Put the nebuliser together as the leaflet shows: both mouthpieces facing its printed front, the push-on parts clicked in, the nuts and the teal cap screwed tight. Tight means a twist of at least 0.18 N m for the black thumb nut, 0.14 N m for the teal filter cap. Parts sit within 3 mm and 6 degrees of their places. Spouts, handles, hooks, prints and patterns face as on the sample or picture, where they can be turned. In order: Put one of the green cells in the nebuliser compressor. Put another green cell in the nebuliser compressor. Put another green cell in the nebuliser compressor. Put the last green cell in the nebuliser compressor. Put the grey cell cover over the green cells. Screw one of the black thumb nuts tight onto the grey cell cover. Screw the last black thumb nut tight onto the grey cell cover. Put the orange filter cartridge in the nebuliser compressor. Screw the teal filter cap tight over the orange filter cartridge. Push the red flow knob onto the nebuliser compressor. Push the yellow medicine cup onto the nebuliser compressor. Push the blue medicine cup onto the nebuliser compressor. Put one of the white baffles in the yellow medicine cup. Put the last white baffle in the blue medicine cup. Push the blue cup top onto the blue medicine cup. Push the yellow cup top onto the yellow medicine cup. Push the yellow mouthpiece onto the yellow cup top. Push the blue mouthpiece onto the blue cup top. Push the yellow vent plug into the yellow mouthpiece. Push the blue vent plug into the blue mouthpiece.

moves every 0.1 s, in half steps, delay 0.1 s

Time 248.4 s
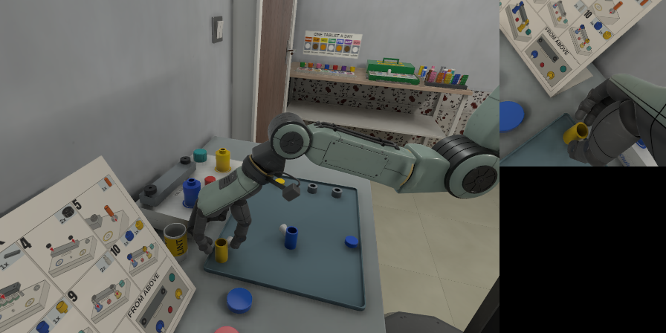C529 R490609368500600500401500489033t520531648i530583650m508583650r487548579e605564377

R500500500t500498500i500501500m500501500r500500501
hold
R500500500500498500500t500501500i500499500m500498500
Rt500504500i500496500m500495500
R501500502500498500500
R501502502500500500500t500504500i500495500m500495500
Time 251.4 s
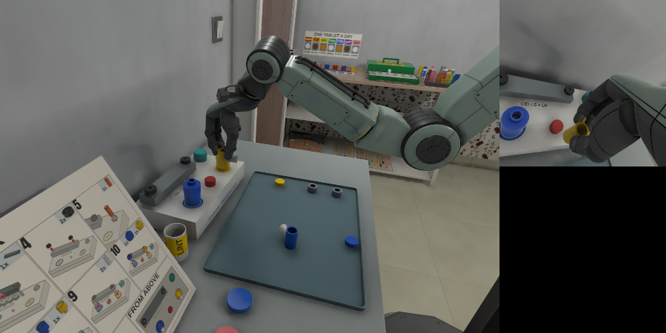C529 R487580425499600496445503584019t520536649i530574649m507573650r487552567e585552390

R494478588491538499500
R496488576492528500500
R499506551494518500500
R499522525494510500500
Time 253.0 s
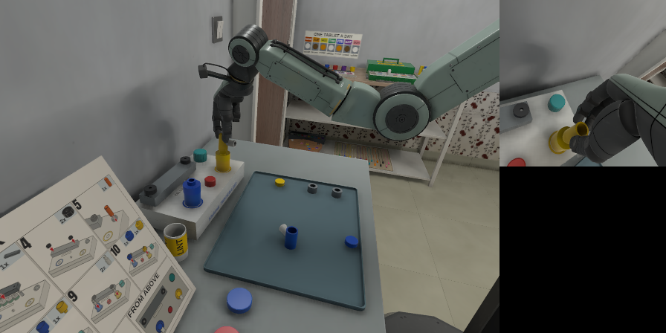C529 R486581444497599487471512595018t520536649i531574650m507573650r487552567e579545399

R498502494508500498500
R498504492511500495500
R498506492513500494500
R496508493513500494500
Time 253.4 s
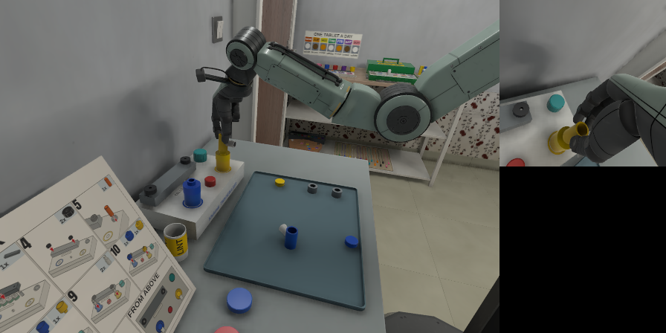C529 R485581443500600493471506596018t520536649i531574650m507573650r487552567e578545396

R499514496511500495500
R499518496
hold
R500514500
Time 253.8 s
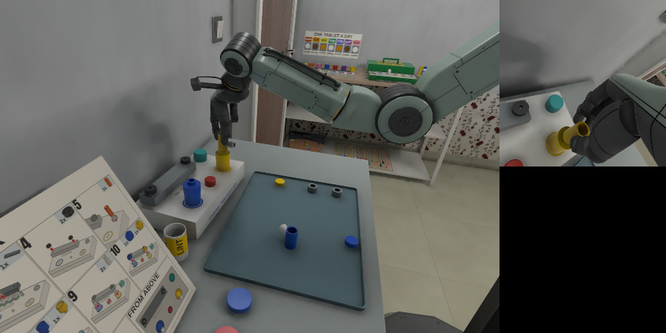C529 R485582443502600500471501596018t519536648i531573650m507573649r487552567e577545395

hold
hold
R502506499t500508498i499497499m500496499
R502500499t500503500i500499500m500499500
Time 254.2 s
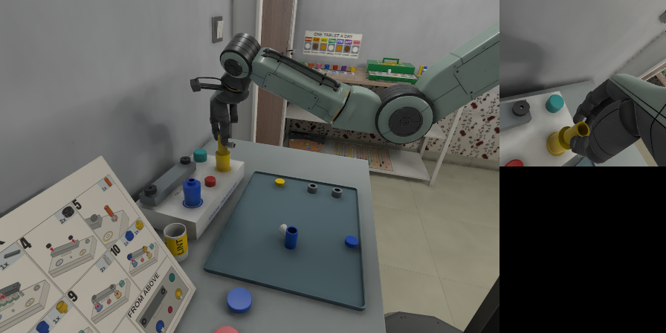C529 R485582443502600500471501596018t519536648i531573649m507573649r487552567e577545395

R500500500500498500500t500499500i500501500m500500499
R500502500500496500500m500500499
R502502499500500500500t500499500i500501500m500501500
Ri500501500m500501500
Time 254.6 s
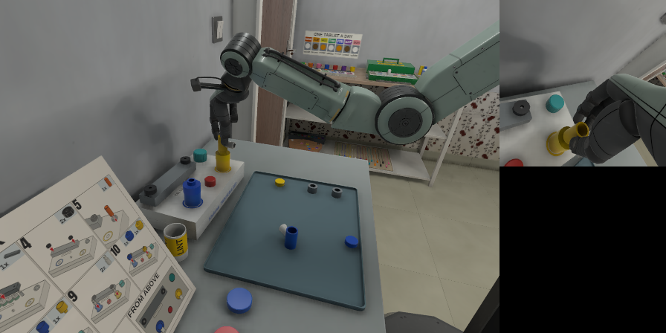C529 R485582443502600500470501595021t519534649i531575650m507574649r487552567e578546395

R500496500500502500500t500497500i500503500m500503500
R500490500t500494500i500508500m500509500r500498503
R500480500501500502500t500495500r500497507
R502474499t500498500m501505500r500497508
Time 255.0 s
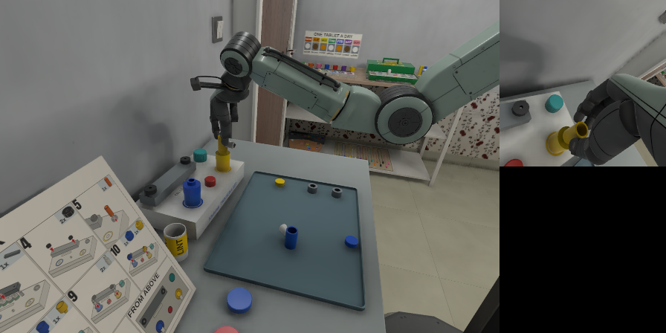C529 R485581443502600500471501596028t519532649i531578650m507578649r487552568e577545395

R502478499499500503500r500498508
R503482495499500504500
R505490484r500500504
R508496472
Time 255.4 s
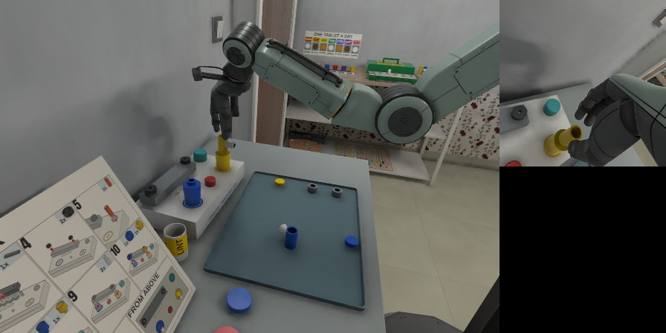C529 R486576442499600500471500596035t519529649i531583650m508583649r487548578e578546394

R508498472
R507500477
R504500486
hold
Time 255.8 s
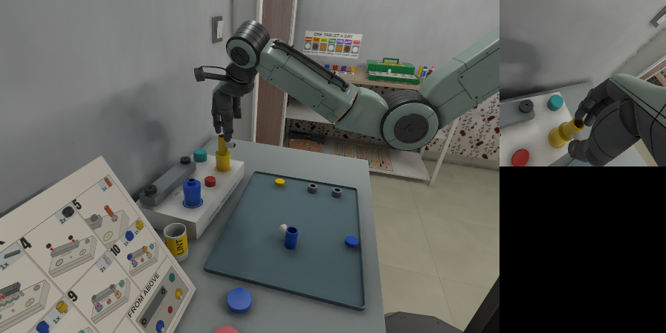C529 R487576437499600500471500596035t519529649i531583650m508583649r487548580e579548392

hold
hold
R498484507500504500500t500499500
R496472514500508500500
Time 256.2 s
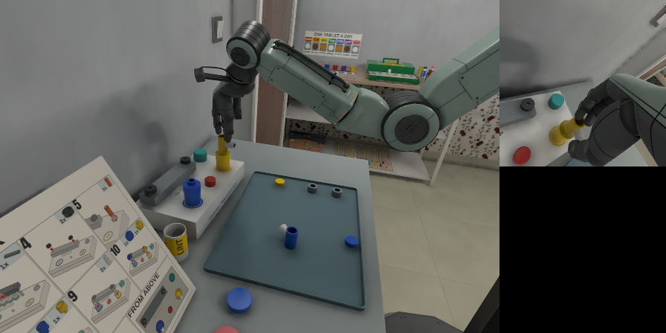C529 R487574437500600500472500596035t519529649i531583650m508583649r487548580e579547392

R492482528500510500500
R489502539499512498500
R492518530
R497526509500504500500
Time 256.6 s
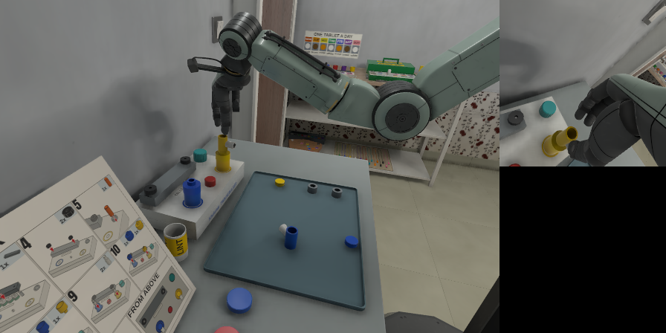C529 R485573443500600500479500598036t519529649i531583650m508583649r487548580e575543394

R500520500
hold
hold
hold
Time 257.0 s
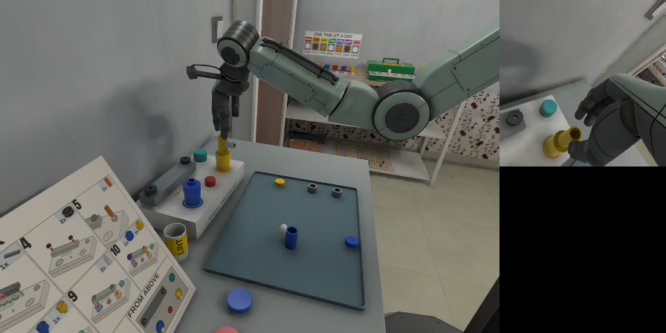C529 R485576443500600500480500598036t519529649i531583650m508583649r487548580e575543395

hold
hold
R499512498
R499524498500498500500
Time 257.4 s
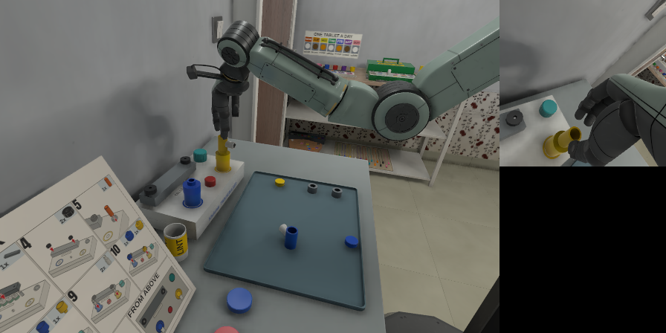C529 R485577443500600500480500598036t519529649i531583650m508583649r487548580e576544395

R500528500
R500522500
R502512499
hold
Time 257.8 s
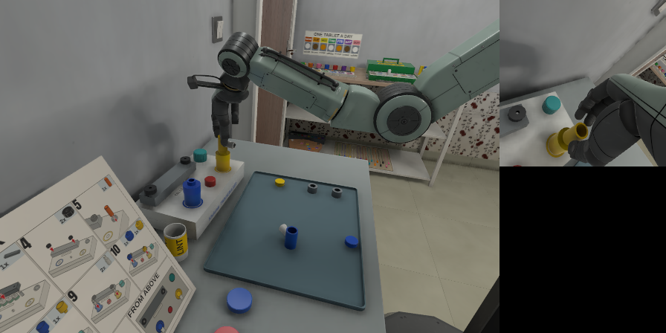C529 R485582443500600500479500598036t519529649i531583650m508583649r487548580e577545394

hold
hold
R500500500500502500500t500502500i499499500m500499500
R498500501500504500500t500505500i499495500m500496500
R498500501500500500500t500505500
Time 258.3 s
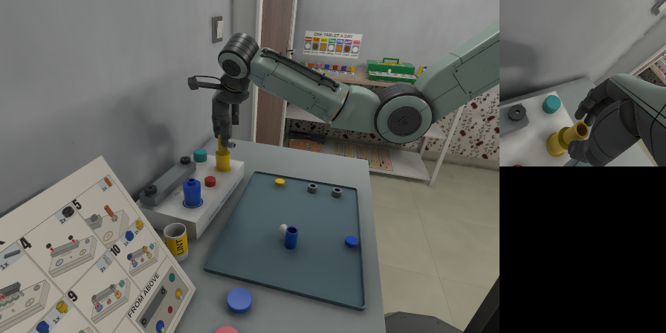C529 R485582443500600500480500598035t519529649i531583650m508583649r487548580e577545394

R500500500500494500500t500505500i500495500m500496500
R502500499500496500500t500504500i500495500m500496500
R500500500500502500500t500501500m500496500
Rt500499500i500495500m500496500
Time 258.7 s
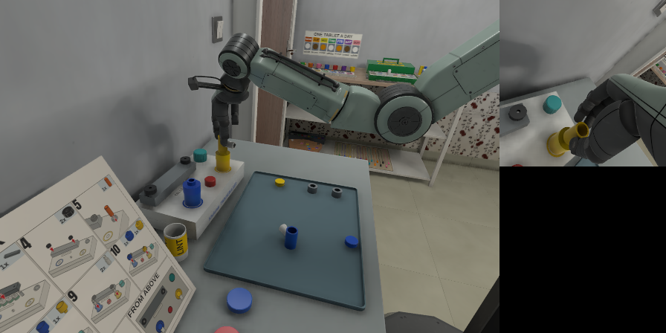C529 R485582443500600500478500598024t520534649i530577650m508578649r487548580e577545394

Ri500495500m500496500
Ri500499500m500496500
Rt500502499i500499499m500501500
R502500499t501507498i500498499m500500499r500500499
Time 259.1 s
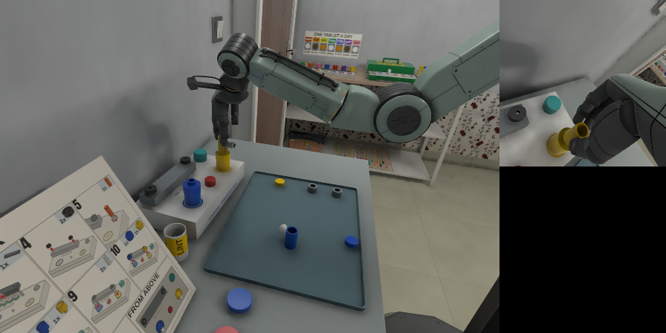C529 R485582443500600500479500598022t519533649i531573650m508574650r487548580e577545395

R502498499t501510498i500496499m500498499r500500496
R500494500i499495499m499496499
R500494500500492500500r500500496
R500496500500484500500t500508498i499494498r500500497
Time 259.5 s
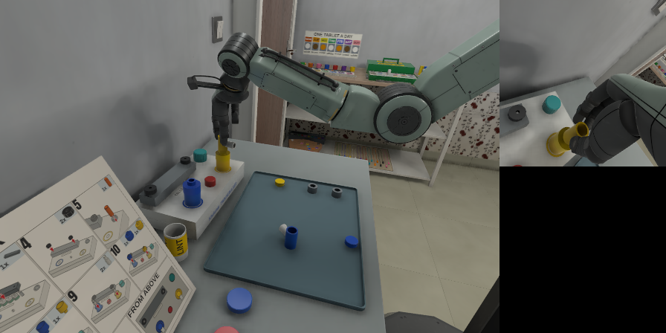C529 R485582443500600500477500597019t520535648i531573650m508574650r487549576e577545395

R500500500501486502500t500509498m500496498r500500497
R500504500r500500497
R500510500500500500500t500510497m500495498r500501497
R500514500t500511497i499494498r500501497
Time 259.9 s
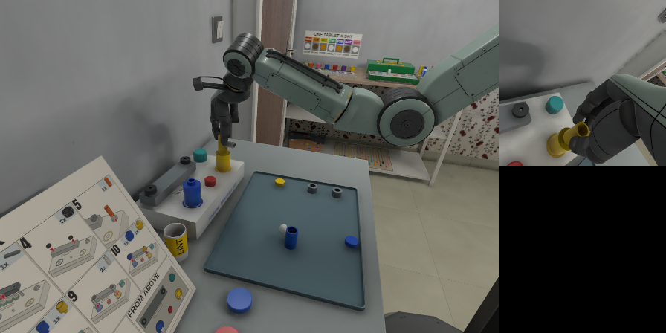C529 R485582443499600500471500596019t520535648i531572650m508573649r487549572e579546395

R502514499r500501497
R502512499r500501497
hold
hold
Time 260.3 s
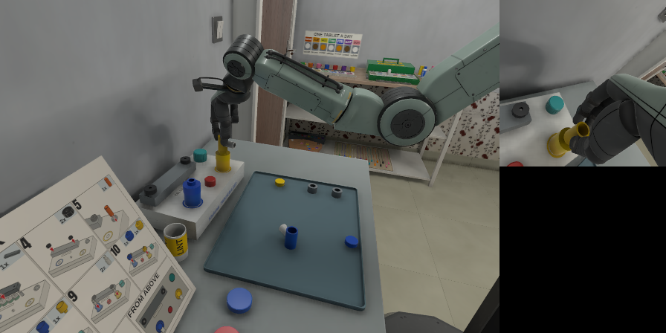C529 R485582443499600500471500596018t520536648i531572649m508573649r487550568e579546395

R502506499t500506499i499497499m500498499
R502500499t501500500i500500501m500499500r500500501
R500500500499498498500t500499500i500501500m500501500
R500500500500496500500
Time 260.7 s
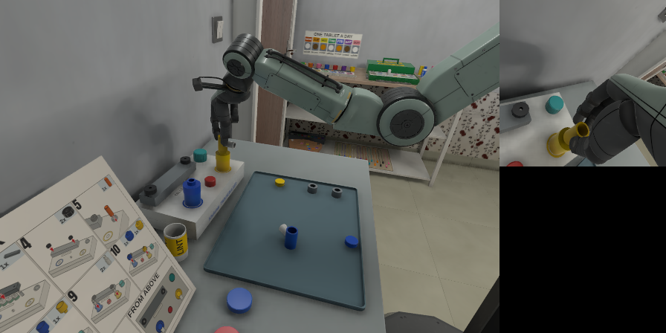C529 R485582443500600500471500596020t520534648i531573650m508574649r487550568e579546395

R502502499500500500500t500499500i500501500m500501500
R502500499i500501500m500502500
R500496500500502500500t500495500i500505500m500506500
R500490500t499494500i500510499m500508500r500498505
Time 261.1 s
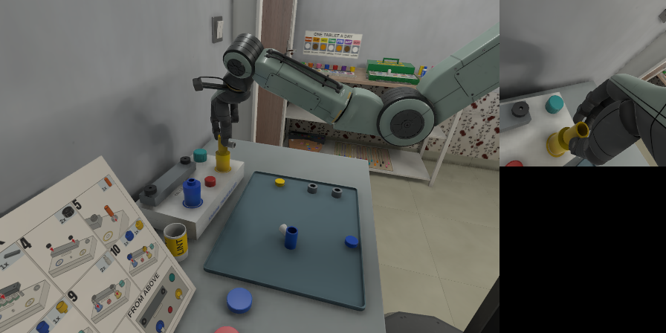C529 R485582443500600500471500596025t520532648i531575650m508577649r487550569e579546395

R500480500t499496500i500509500r500498507
R499474498t500499500i500505500r500498507
R501476497t500501500r500500506
R502482493i500499500
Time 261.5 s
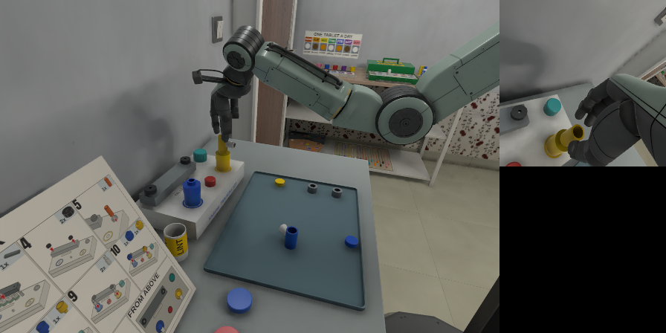C529 R485578443500600500471500596036t519528648i531584650m508583649r487548576e578546395

R505490482
R508494472r500500501
R508498472r500500501
R506498477
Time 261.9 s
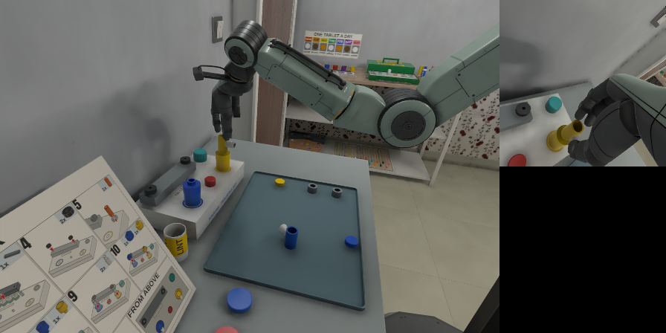C529 R486575439500600500471500596035t520529648i531583650m508583649r487548579e578546393

R505500488
hold
R500500500
hold
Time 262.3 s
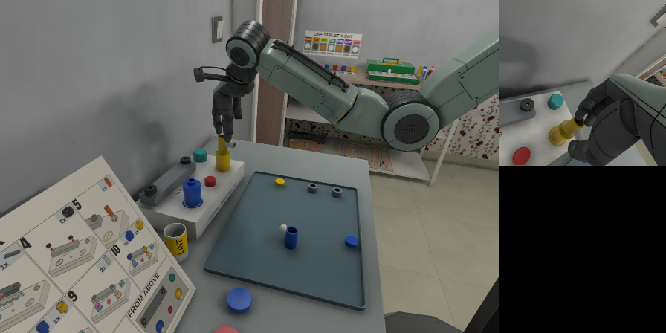C529 R487575436500600500471500596035t520529648i531583650m508583649r487548580e579547392

hold
R498504501
R499510503
R501516502
R500518500
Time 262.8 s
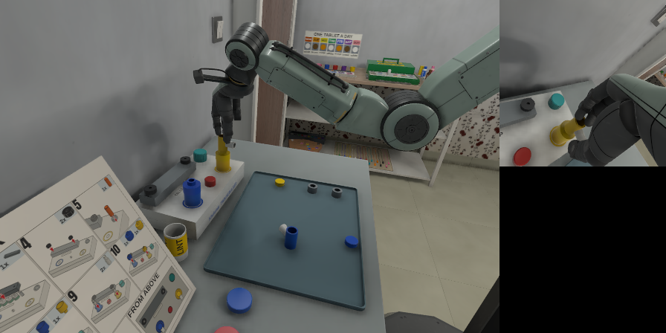C529 R487577437500600500471500596035t520529648i531583650m508583649r487548580e579547392

R501520497
R501528497m501501501
R502536499i499502501
R502542499
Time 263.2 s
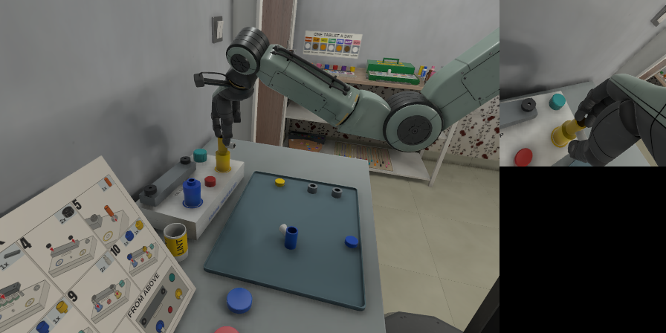C529 R486578436498600501471498596032t520529648i531580649m508580648r487548580e580548391

R504546499i499506502m501505503
R504546499m501506504
R503544497i500506502m500506504
Ri501506502m500506503
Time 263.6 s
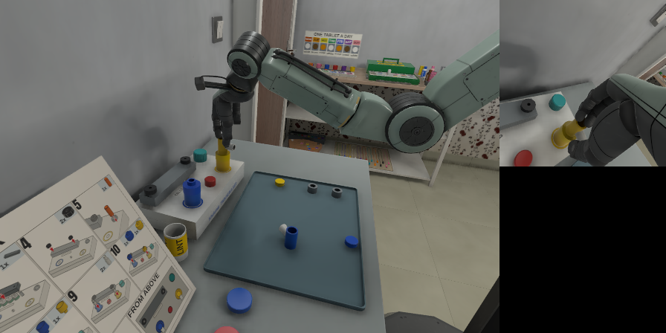C529 R486579437497600503472497596032t520529649i530581649m508581648r487548580e581548391

Ri501507502m500507503
R503538497i501507503m500507504
R505508494i502508503
R504478492m500507504
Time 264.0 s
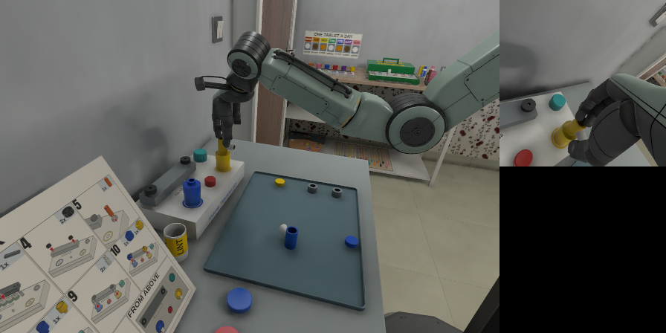C529 R487578436498600502471497596036t520529649i530585651m508584651r487548580e580549391

R501476496
R501484497i500497499m500499499
R504494499i499495498m500496497
Rm500495497
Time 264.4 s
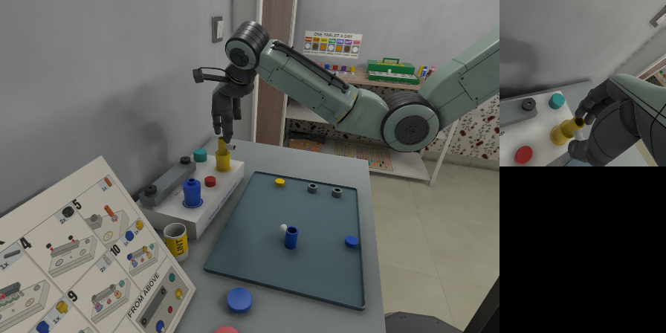C529 R487575435500600500471500596038t520529648i531585651m508586651r487548580e579548391

R499500498t500499500m500498499
R507494489500492500500m500499500
R518488478500482500500
R527496465500474500500
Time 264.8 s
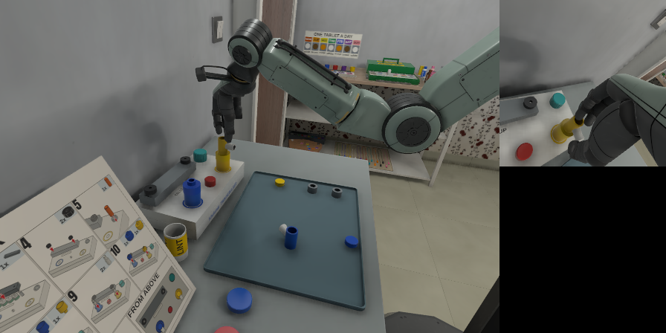C529 R489574433500600500465500594036t519528648i531584650m508584650r487548580e582550390

R533510456500468500500
R535518451500460500500
R537522451500454500500
R537524451500450500500
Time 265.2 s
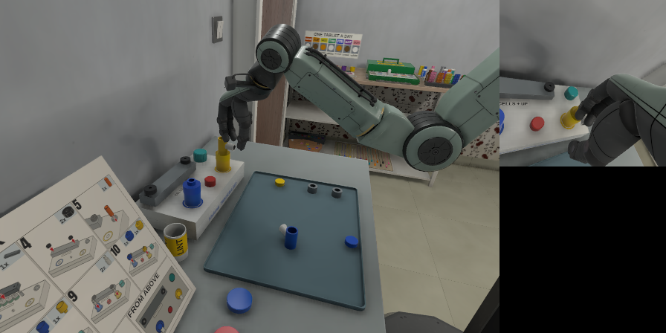C529 R496577423500600501439499579036t519528648i531584650m508584650r487548580e594558387

R537522451499450498500
R536522453497450499500
R534522454498448501500
R533522456498448501500
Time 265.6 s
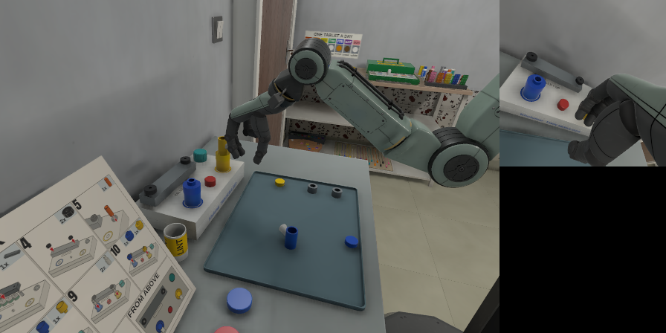C529 R504581413500600501416500554036t519528648i531584650m508584650r487548580e604563386

R535520456498448501500
R535520456498448501500
R533520456499450498500
R533522456499450498500
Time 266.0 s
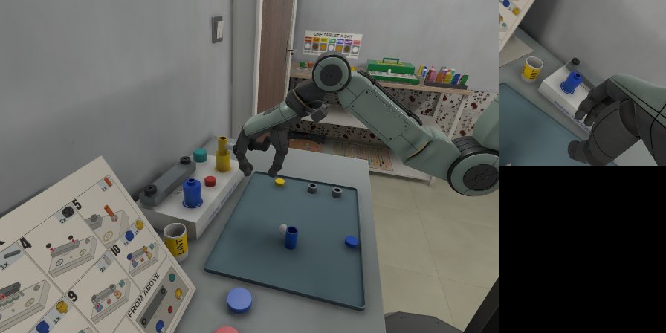C529 R511585403499600501402499517036t519528648i531584650m508584650r487548580e615568385

R534522454497448499500
R536522453498448501500
R537524451497450499500
R538524448499452498500
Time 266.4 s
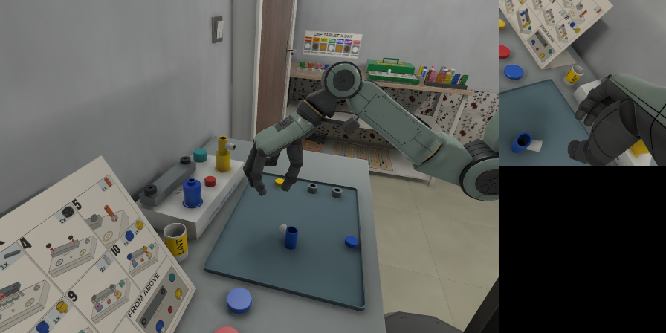C529 R520591392499600500404500474036t519528648i531584650m508584650r487548580e623570384

R537526449499454498500
R534528454497458499500
R529532460497466499500
R520536475499478498500
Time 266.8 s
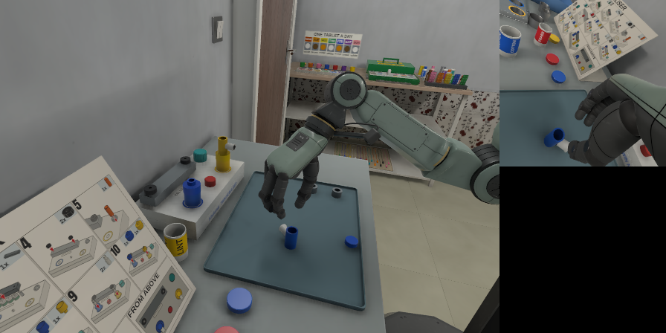C529 R527597381500600500416500445036t519528648i531584650m508584650r487548580e628571382

R509534489499488498500
R503522495
hold
R500500500500500500500
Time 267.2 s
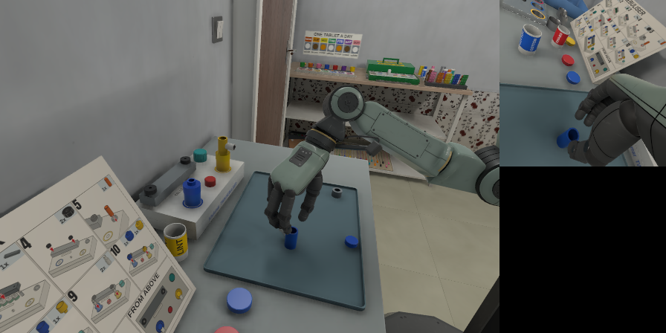C529 R529602380500600500420500440036t519528648i531584650m508584650r487548580e629571382

hold
R501502502500498500500
R501512502500494500500
R500520500500488500500
R500526500500488500500
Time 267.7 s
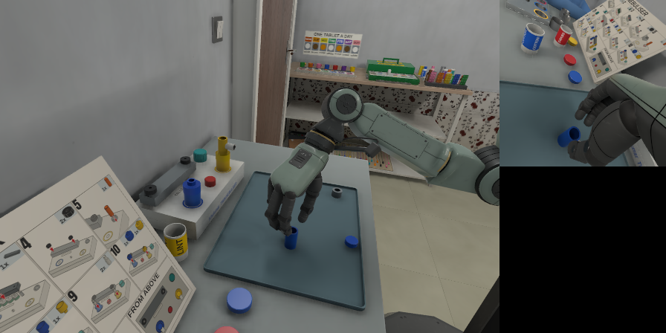C529 R529604380500600500423500437036t519528648i531584650m508584650r487548580e629571382

R500526500500490500500
R500522500
R500516500
R500510500
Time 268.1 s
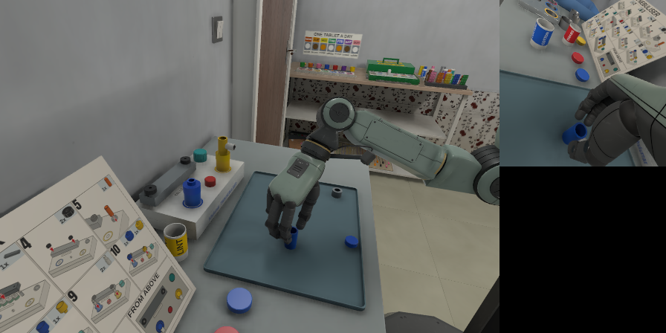C529 R529609380500600500426500433036t519528648i531584650m508584650r487548580e628571382

hold
hold
hold
R499500498500502500500t500503500i500496500m500496500
R499500498500504500500t500504500i500495500m500495500
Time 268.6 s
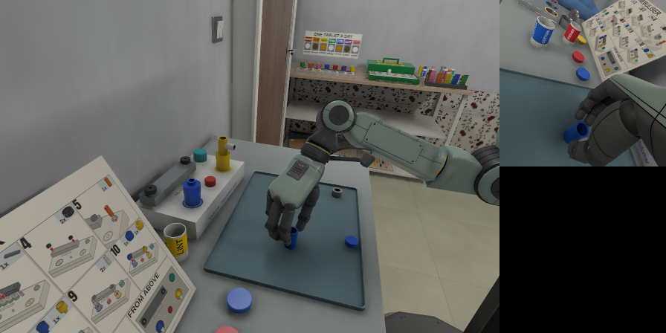C529 R529609380500600500425500434035t519529649i531583650m508583650r487548580e629571382

R499500498500500500500t500504500i500495500m500494500
R500498500500494500500t500504500i500495500m500494500
R500498500500496500500t500504500i500495500m500494500
R500500500500502500500t500504500i500495500m500494500
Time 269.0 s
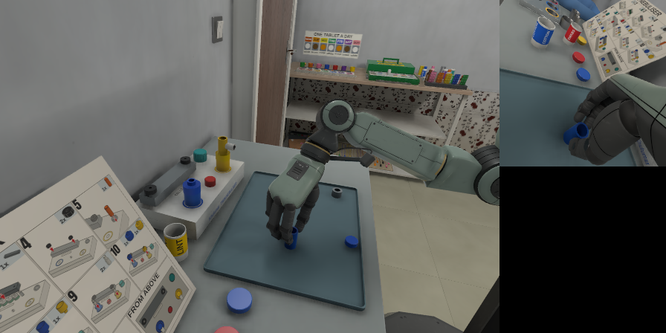C529 R529609380500600500426500433023t520534649i531576650m508575650r487548580e628571382

Rt500501500i500495500m500497500
Rt500499500i500494500m500500499
Rt500505499i500498499m500497498
Rt501510498i499498499m500495498r500500497
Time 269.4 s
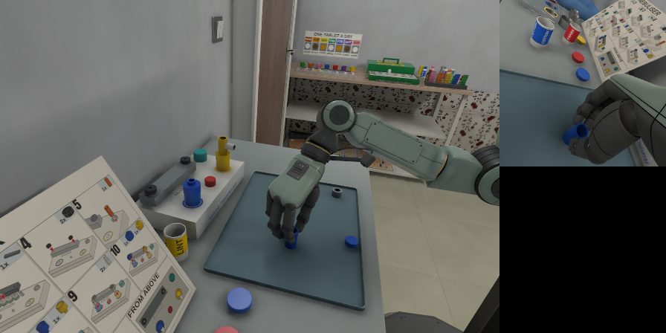C529 R529609380500600500425500433021t519533649i531572650m508573650r487548580e629571382

R500498500t501509498i499500499m500496499r500500496
R498482501500504500500t501509498i499498499
R494466502500510500500i500497499r500500497
R483462507500522500500t500508498i500496499m500495498r500500497
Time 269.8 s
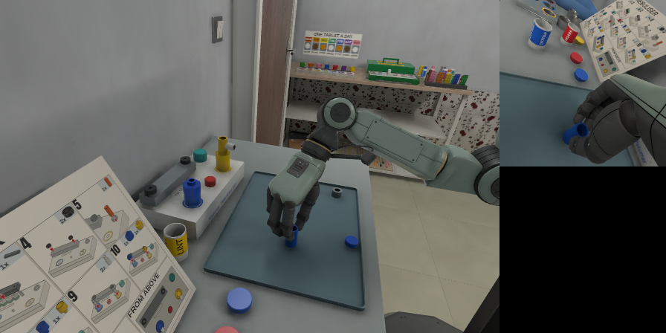C529 R528605380500600500423500436019t520535649i531574650m508573650r487549576e628571382

R471464513500532500500r500500497
R459468517500542500500t500509498r500500497
R453470519500548500500t500510498i499496499m499494498r500501497
R453474519501552502500t500511497i499495498r500501497
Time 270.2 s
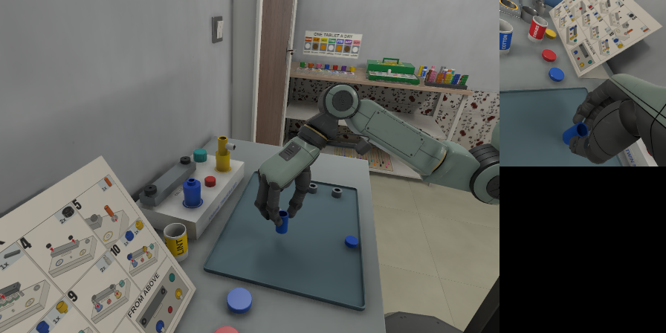C529 R520598383501600500407500462019t520535649i531573650m508573650r487549572e625570382

R455476518501554502500r500501497
R457478515501554502500m500494497
R459478515500554500500r500501498
R459480517500552500500
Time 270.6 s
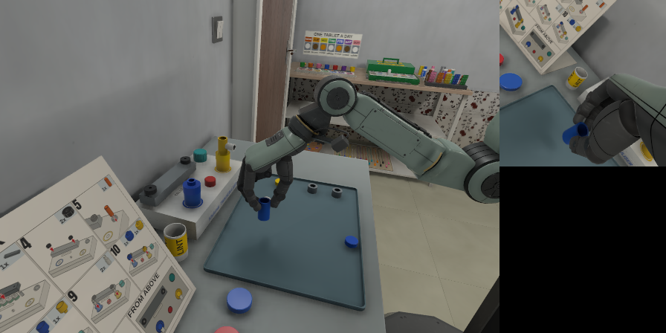C529 R511594386500600499400500497019t520535648i531573650m508573650r487550569e621569381

R459480517502552499500
R460480514502554499500r500501499
R462480514503554501500
R462482514503554501500
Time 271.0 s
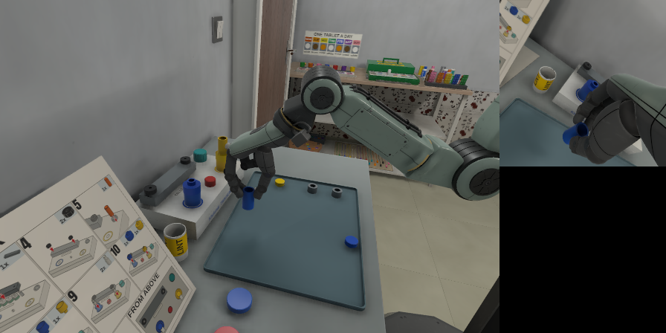C529 R501589390500600500409500542019t520535648i531573649m508573650r487551567e610566379

R462482514500554500500
R461480516500552500500
R459480517502552499500
R459478517502554499500
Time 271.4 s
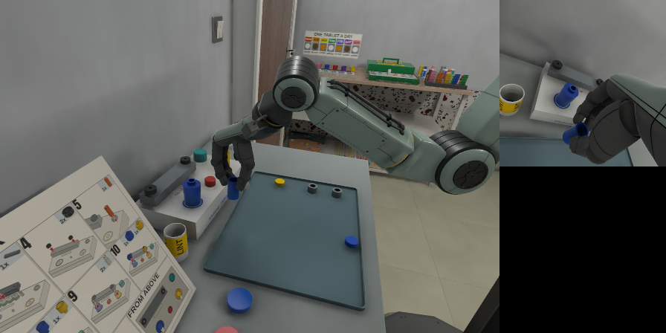C529 R494585393500600500430500571019t520535648i531573649m508573650r487551567e600562377

R459478515500554500500
R457478517497554503500
R456478520495552504500
R454476520493550504500
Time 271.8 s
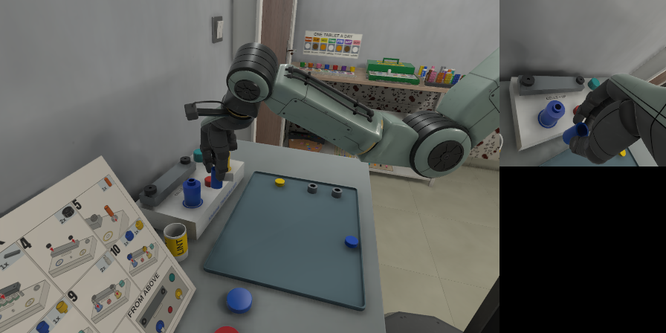C529 R483580398498600498469502595019t520535648i531573649m508573650r487551567e580549375

R454476520491548505500
R456482520491544505500
R460488519493536504500
R473506513493524504500
